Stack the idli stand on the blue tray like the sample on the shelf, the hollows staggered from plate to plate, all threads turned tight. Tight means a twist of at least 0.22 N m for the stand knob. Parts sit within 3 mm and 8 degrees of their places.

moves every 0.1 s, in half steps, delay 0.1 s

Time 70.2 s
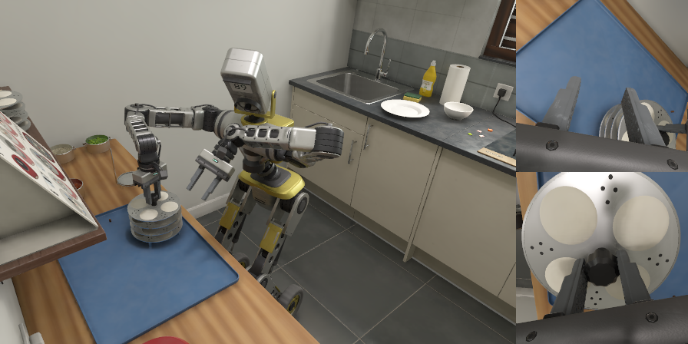C532 R415698518500600500429500430032e388649584 L457669487448567447416469544046e551621487

R500510500498620501500
R500510500498618501500e500490504
R500510500500618500500e500490504
R500510500500620500500e501492502
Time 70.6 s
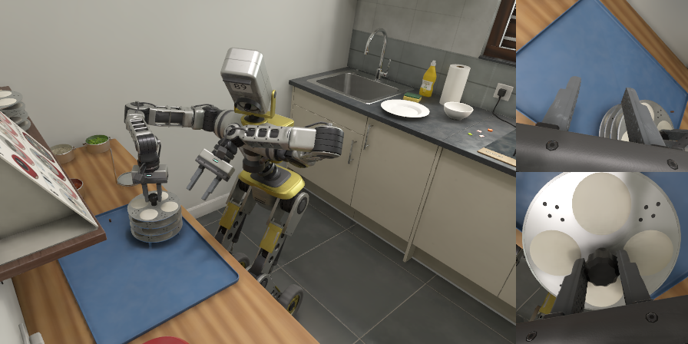C532 R415698518500600500401500511032e388647585 L457669486448567447416469544046e551621487

R500510500500620500500e503488501
R500510500500620500500
R500510500500620500500
R500510500500620500500
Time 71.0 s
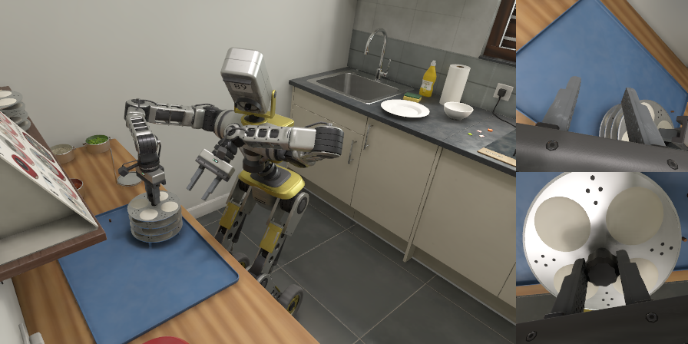C532 R415698518500600500447500585032e389644585 L457669487448567447416469544046e551621487

R500510500500620500500
R500508500500620500500
R500508500498620501500
R500508500498612501500
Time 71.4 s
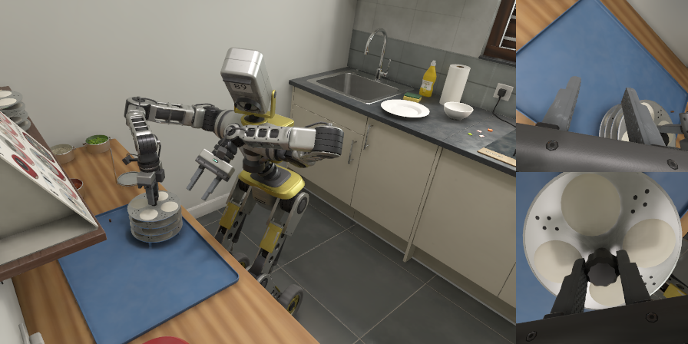C532 R415698518500600500533500594032e389642585 L457669486448567447416469544046e551621487

R500508500500570500500
hold
R500508500500504500500
hold
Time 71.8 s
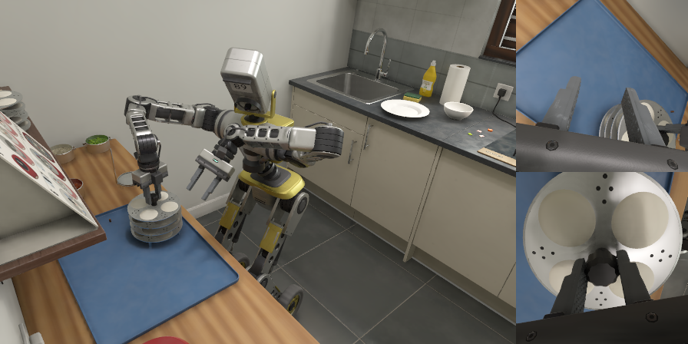C532 R415698518500600500561500579032e390642585 L457669487448567447416469544046e551621487

hold
R500506500500448500514e500500500
R500504500500400500500
R500502500500380500500
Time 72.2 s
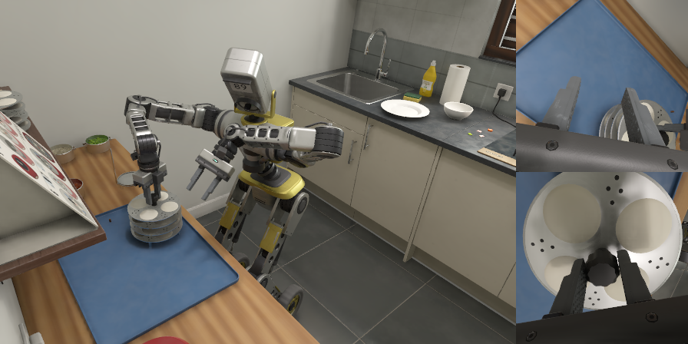C532 R415699518500600500529500596046e390642585 L457669486448567447416469544046e551621487

R500496500500380500500
R500498500500380500500
R499500498500380500500
R498500501500380500500
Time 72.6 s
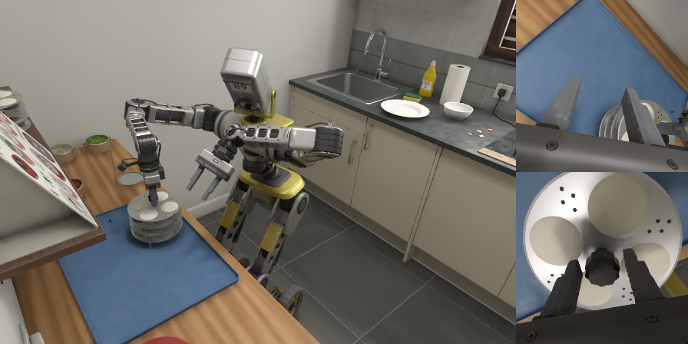C532 R415698518500600500443500582046e389645585 L457669486448567447416469544046e551621487

R500500500498382501500e498506501
R500500500500382500500
R500500500500380500500
R500502500500380500500
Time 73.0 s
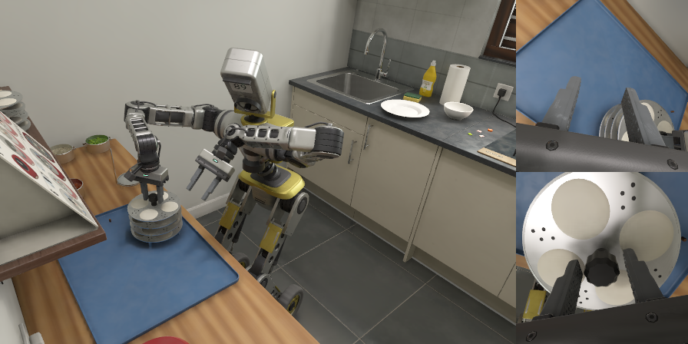C532 R415698518500600500400500507046e388647585 L457669486448567447416469544046e551621487

R500500500500380500500
R500500500500380500500
R500500500500380500500e499506498
R500500500500380500500
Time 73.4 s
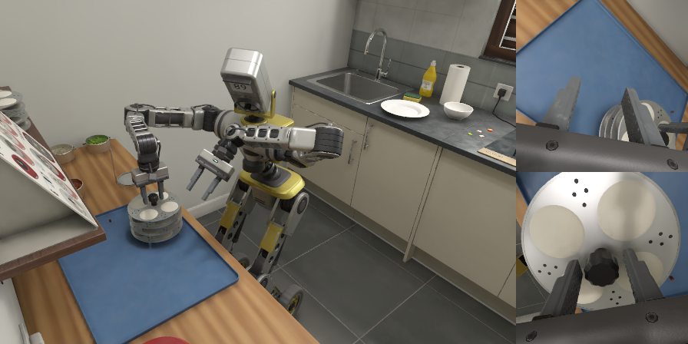C532 R415698518500600500433500426046e388650584 L457669486448567447416469544046e551621487

R500500500500382500500
R500502500500382500500
R500500500500380500500
R500500500501380502500e501502497
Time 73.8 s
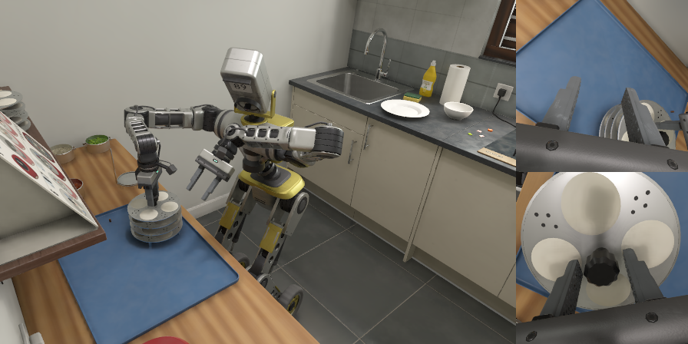C532 R415698518500600500515500401046e388652584 L457669486448567447416469544046e551621487

R500500500501380502500
R502500499500380500500
R500500500500380500500
R500500500500382500500
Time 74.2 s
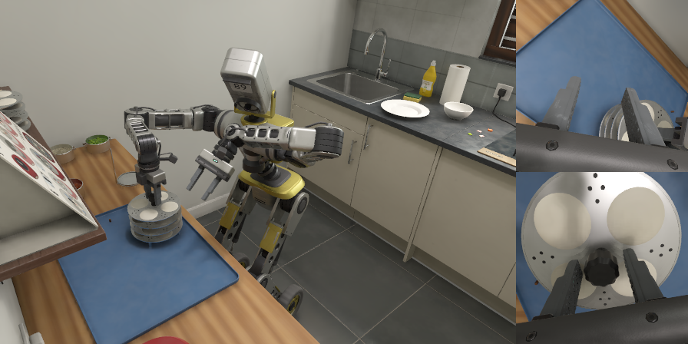C532 R415698518500600499587500451046e388653584 L457669486448567447416469544046e551621487

R500500500502398499477
R500500500500480500500
R500502500500568500500e501488502
R500502500500610500500
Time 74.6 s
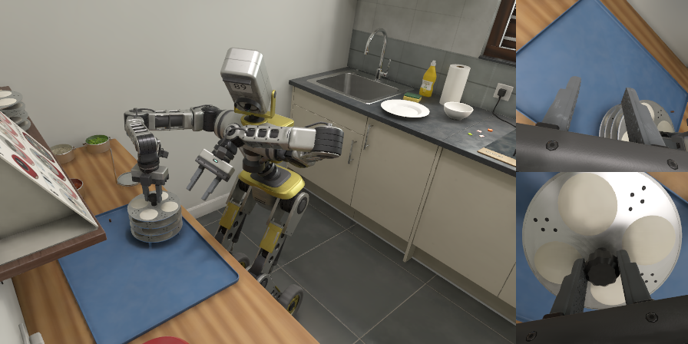C532 R415698518500600500594500466032e388653584 L457669486448567447416469544046e551621487

R500504500500620500500
R500506500500620500500
R500508500500620500500
R500508500500620500500
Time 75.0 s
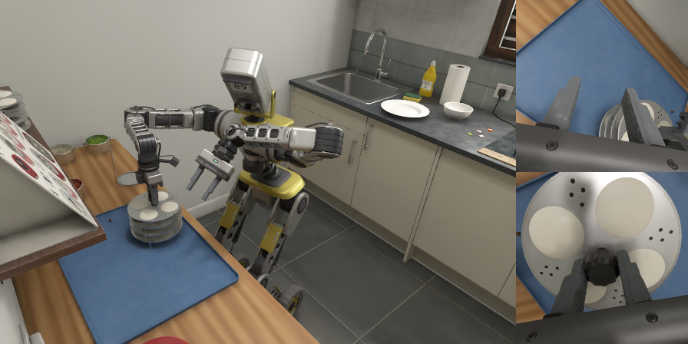C532 R415698518500600500532500405032e388652584 L457669486448567447416469544046e551621487

R500508500500620500500
R500508500500620500500
R500508500500620500500e501490502
R500508500500620500500e501490502
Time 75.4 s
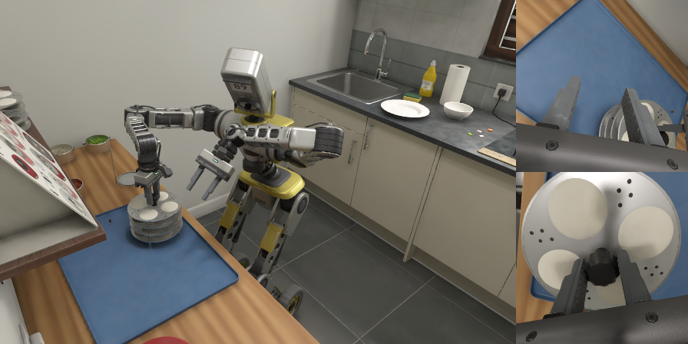C532 R415698518500600500446500416032e388650584 L457669486448567447416469544046e551621487

R500508500500620500500e501492502
R500508500498618501500e501494502
R500508500498618501500e501492502
R500508500498620501500
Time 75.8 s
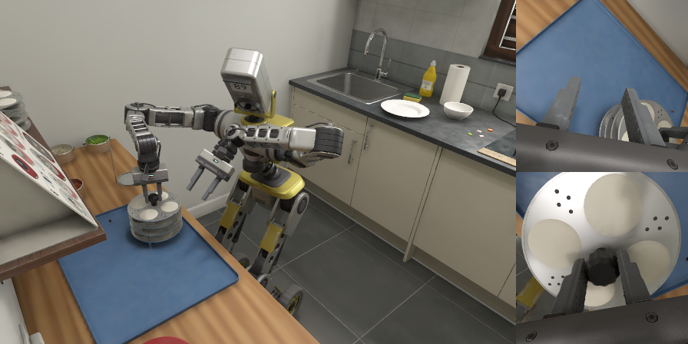C532 R415698518500600500401500489032e388648584 L457669486448567447416469544046e551621487

R500508500500620500500
R499508498500620500500
R500510500500620500500
R500510500500620500500
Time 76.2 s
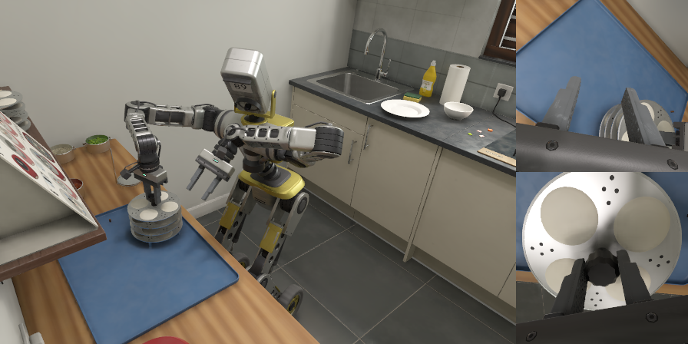C532 R415699518500600500429500571032e388646585 L457669487448567447416469544046e551621487

R500510500500620500500e503486501
R500508500500620500500
R500508500500618500500
R500508500500618500500
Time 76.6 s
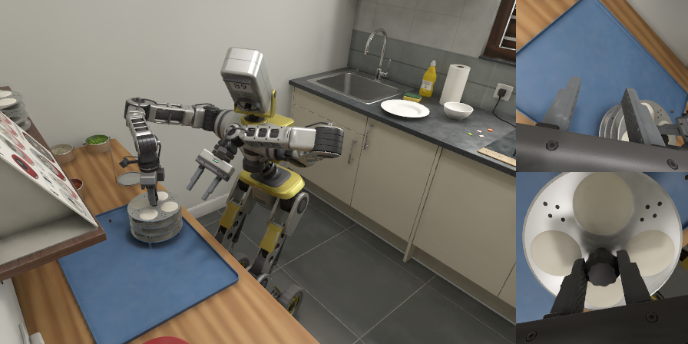C532 R415699518500600500511500599032e389643585 L457669486448567447416469544046e551621487

R500508500500612500500
R500508500500570500500
R500508500500526500500
hold
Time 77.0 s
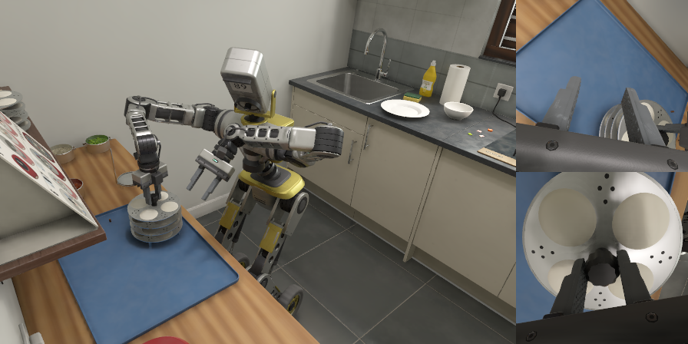C532 R415699518500600500561500580032e389642585 L457669487448567447416469544046e551621487

hold
R500506500500450500513
R500504500500400500500
R500502500500380500500
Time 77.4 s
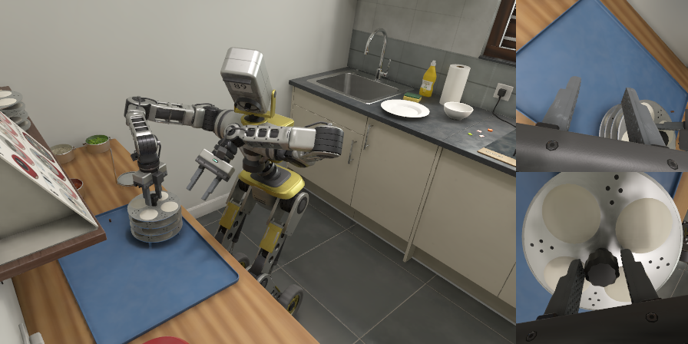C532 R415699518500600500529500596045e389644585 L457669486448567447416469544046e551621487

R500496500498380501500e498506501
R500496500498380501500
R500498500500380500500
R500502500501380502500
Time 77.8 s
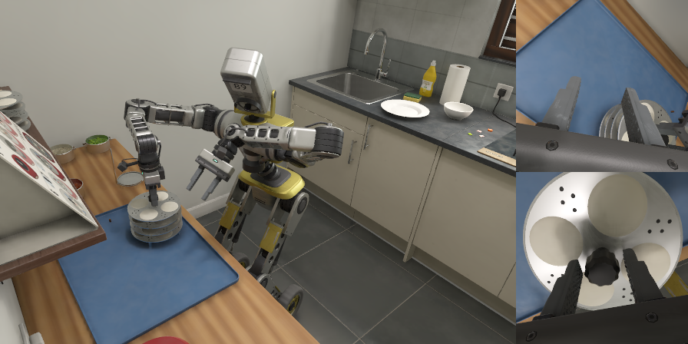C532 R415699518500600500443500582045e389646585 L457669486448567447416469544046e551621487

R499500498500380500500
R500500500500380500500
R500500500500382500500e498506501
R500502500500382500500
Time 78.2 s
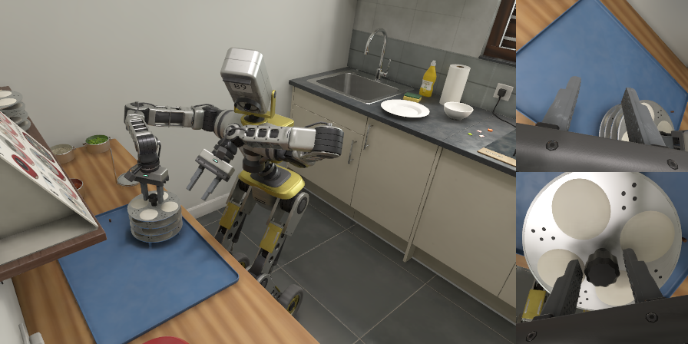C532 R415699518500600500400500507045e388648585 L457669486448567447416469544046e551621487

R500500500500380500500
R500500500500380500500
R500500500500380500500
R500500500500380500500
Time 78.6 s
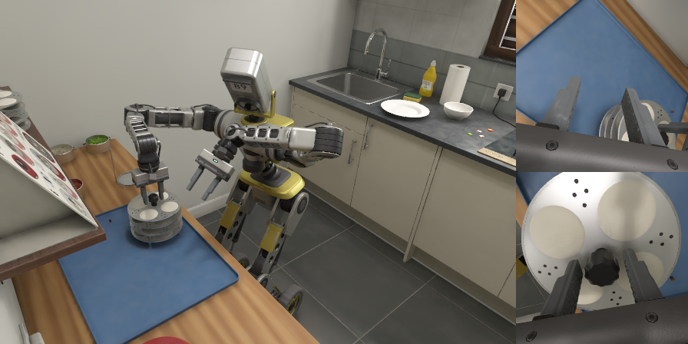C532 R415699518500600500432500426045e388651584 L457669486448567447416469544046e551621487

R500500500501380502500e500502500
R500500500501380502500
R500500500500382500500
R500500500500382500500
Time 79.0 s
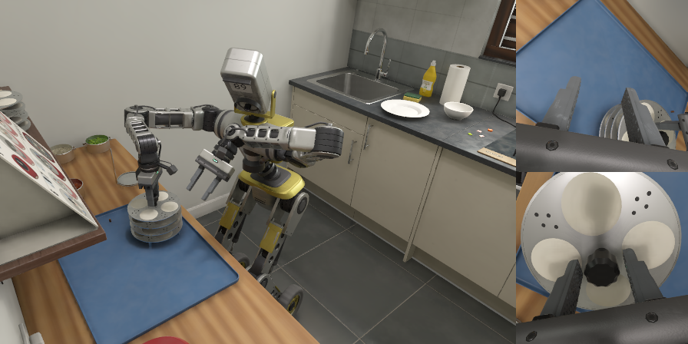C532 R415699518500600500515500401045e388652584 L457669486448567447416469544046e551621487

R500502500500380500500
R500500500502380499500
R500500500503380501500
R500500500500380500500e500500500
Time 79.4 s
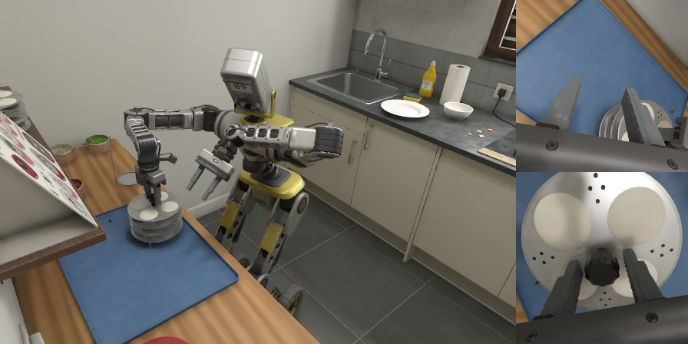C532 R415699518500600500587500450045e388654583 L457669486448567447416469544046e551621487

R500500500500398500477
R500500500500480500500
R502502499500568500500
R500502500500612500500
